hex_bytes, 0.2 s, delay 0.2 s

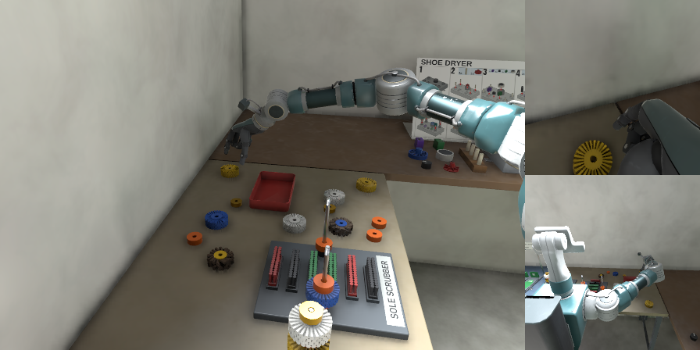R -86 475 1077, -31 93 -22, -58 0 81, 55, tips 15 -1 125, 15 94 126, 6 43 74, -10 40 66, -21 39 60. Base. Camera 538, 0 45 89, 100 -1 0

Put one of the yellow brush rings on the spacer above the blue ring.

7EB8098CB7F17F27F57F98028128018017D9801800800800800800800800800800800800800
